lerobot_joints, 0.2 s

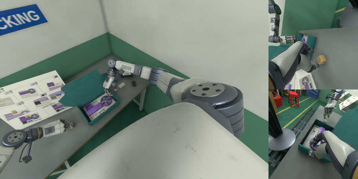R joints 48 27 -54 64 92 -90 -68, 508 -139 901, -30 -5 -95, -17 99 0, 20, tips 15 29 124, 24 64 126, 7 65 126, -10 40 66, -22 39 59. L joints 28 54 -51 91 101 -54 -112, 486 236 867, 41 -17 -90, 38 93 0, 30, tips 15 -16 124, 15 -78 125, 6 -44 74, -10 -40 66, -22 -39 60. Torso joints 819. Base. Camera 107 -42 1518, 45 -33 -83, -60 -80 0
{"right_j1.pos": 48.0, "right_j2.pos": 26.5, "right_j3.pos": -53.8, "right_j4.pos": 64.4, "right_j5.pos": 91.6, "right_j6.pos": -89.5, "right_j7.pos": -68.4, "right_grip.pos": 21, "right_thumb_x.pos": 15.3, "right_thumb_y.pos": 29.3, "right_thumb_z.pos": 124.4, "right_index_x.pos": 23.6, "right_index_y.pos": 64.3, "right_index_z.pos": 125.6, "right_middle_x.pos": 6.7, "right_middle_y.pos": 64.7, "right_middle_z.pos": 125.5, "right_ring_x.pos": -9.8, "right_ring_y.pos": 40.1, "right_ring_z.pos": 66.2, "right_little_x.pos": -21.7, "right_little_y.pos": 39.4, "right_little_z.pos": 59.3, "left_j1.pos": 28.4, "left_j2.pos": 54.4, "left_j3.pos": -51.1, "left_j4.pos": 90.8, "left_j5.pos": 101.4, "left_j6.pos": -54.2, "left_j7.pos": -112.0, "left_grip.pos": 32, "left_thumb_x.pos": 15.2, "left_thumb_y.pos": -15.6, "left_thumb_z.pos": 124.1, "left_index_x.pos": 15.4, "left_index_y.pos": -78.4, "left_index_z.pos": 125.2, "left_middle_x.pos": 6.3, "left_middle_y.pos": -43.6, "left_middle_z.pos": 74.1, "left_ring_x.pos": -9.8, "left_ring_y.pos": -40.3, "left_ring_z.pos": 66.0, "left_little_x.pos": -21.6, "left_little_y.pos": -39.3, "left_little_z.pos": 59.6, "t1.pos": 819.0, "forward.pos": 0.0, "left.pos": 0.0, "turn_left.pos": 0.0}

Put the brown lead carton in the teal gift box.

{"right_j1.pos": 48.1, "right_j2.pos": 26.5, "right_j3.pos": -53.8, "right_j4.pos": 64.3, "right_j5.pos": 91.6, "right_j6.pos": -89.5, "right_j7.pos": -68.4, "right_grip.pos": 21, "right_thumb_x.pos": 15.7, "right_thumb_y.pos": 29.0, "right_thumb_z.pos": 124.3, "right_index_x.pos": 23.6, "right_index_y.pos": 64.2, "right_index_z.pos": 125.6, "right_middle_x.pos": 6.7, "right_middle_y.pos": 64.7, "right_middle_z.pos": 125.6, "right_ring_x.pos": -9.8, "right_ring_y.pos": 40.1, "right_ring_z.pos": 66.3, "right_little_x.pos": -21.3, "right_little_y.pos": 39.4, "right_little_z.pos": 58.7, "left_j1.pos": 28.3, "left_j2.pos": 52.3, "left_j3.pos": -51.3, "left_j4.pos": 87.5, "left_j5.pos": 101.2, "left_j6.pos": -54.2, "left_j7.pos": -114.0, "left_grip.pos": 31, "left_thumb_x.pos": 15.3, "left_thumb_y.pos": -15.5, "left_thumb_z.pos": 124.1, "left_index_x.pos": 15.6, "left_index_y.pos": -78.0, "left_index_z.pos": 124.9, "left_middle_x.pos": 6.4, "left_middle_y.pos": -43.6, "left_middle_z.pos": 74.2, "left_ring_x.pos": -9.8, "left_ring_y.pos": -40.2, "left_ring_z.pos": 66.1, "left_little_x.pos": -21.4, "left_little_y.pos": -39.3, "left_little_z.pos": 59.7, "t1.pos": 819.0, "forward.pos": 0.0, "left.pos": 0.1, "turn_left.pos": 0.0}
